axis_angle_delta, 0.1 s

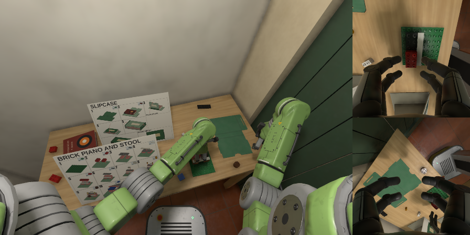R 420 -393 200, 1 0 -100, -87 49 0, 40, tips 18 -28 131, 18 28 130, -18 28 130, -18 -28 131. L 413 -110 92, 0 0 -100, -98 -19 0, 41, tips 18 28 146, 18 -29 146, -18 -28 146, -18 29 147. Base. Head 0 55. Camera 103 -1 863, 57 0 -82, 0 -100 0

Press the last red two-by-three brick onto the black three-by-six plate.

right position: 0.0 0.0 0.0; gripper: 4.0; thumb: 0.0 0.0 0.0; index: 0.0 0.0 0.0; middle: 0.0 0.0 0.0; ring: 0.0 0.0 0.0
left position: 0.0 -0.1 1.7; gripper: 4.5; thumb: 0.0 0.2 0.1; index: 0.0 -0.2 0.0; middle: 0.0 -0.2 0.0; ring: 0.0 0.2 0.0
base: 0.0 0.0 0.0
head: 0.1 0.0
